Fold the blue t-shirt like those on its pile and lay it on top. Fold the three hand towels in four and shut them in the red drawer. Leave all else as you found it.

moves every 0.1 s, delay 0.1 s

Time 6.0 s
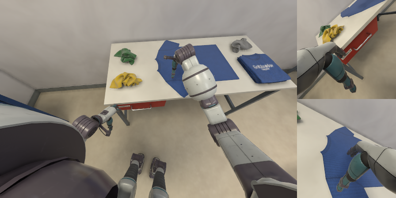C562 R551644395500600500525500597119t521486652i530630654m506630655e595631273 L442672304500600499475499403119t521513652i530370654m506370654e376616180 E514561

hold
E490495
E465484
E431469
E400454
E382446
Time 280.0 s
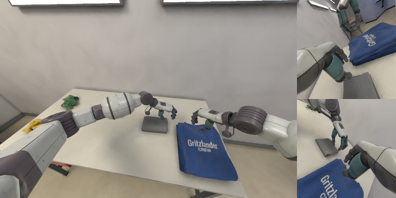C540 R575628341493599512455486588027t521534653i530582655m506582655e668568228 L536648372525597502403525492045t521474653i530409654m506409654e396600321 E508540

R487499503499498499500 L454483495499485502500
R487501503499498500500 L454484495499485502500
R488501503500498500500 L455486495499485503500
R488500503500497499500 L455487495499485503500
R488500503 L455488495499485503500
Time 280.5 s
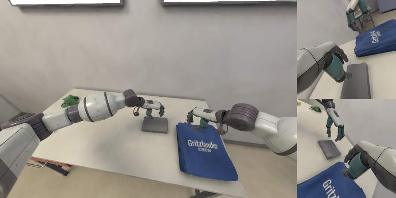C540 R569628343494599511452487587027t521534653i530582655m506582655e667572234 L512640370520598507408521466045t521474653i530409654m506409654e375592310 E508540

R488500503499498500500 L454489495499486503500e466483474
R487500503499498500500 L454490494498485502500e468482474
R488499504499498499500 L454490495498484502500e470483472
R488500503499497499500 L454493494497483502500e472484472
R488499504500497500500 L453491495497483502500
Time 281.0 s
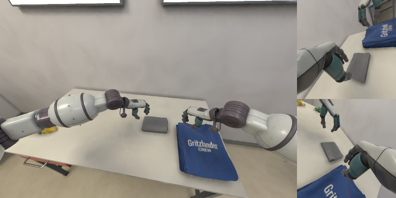C540 R562628345494599509448489585027t521534653i530582655m506582655e664576241 L487634367513599509421516441045t521474653i530409654m506409654e356584296 E508540

R488502503500498500500e496504511 L453493494497484503500
R487500503500498500500 L454492495498484503500
R488500503499498499500 L453494495497483502500
R488501503499498499500 L453496494497483502500
R487499504500498500500 L453494495498483503500
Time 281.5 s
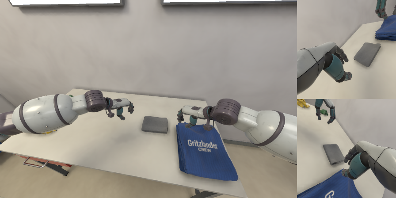C540 R555628346495600508444490582027t521534653i530582655m506582655e662579247 L461630364507599508444510418045t521474653i530409654m506409654e343573280 E508540

R488500503499498500500 L454496495497484503500
R490500502499498500500 L462497496498487502500
R493500502500498500500 L473498497498490502500
L487499498499495501500
R499500501 L497500500
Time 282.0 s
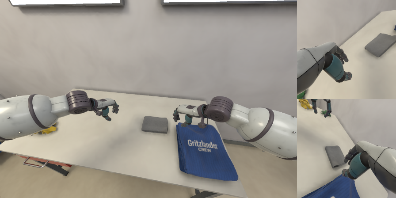C540 R550628348495600507441491580027t521534653i530582655m506582655e659581253 L439628362502600505467506406045t521474653i530409654m506409654e335562267 E508540

hold
hold
E503500
E519500
E548500
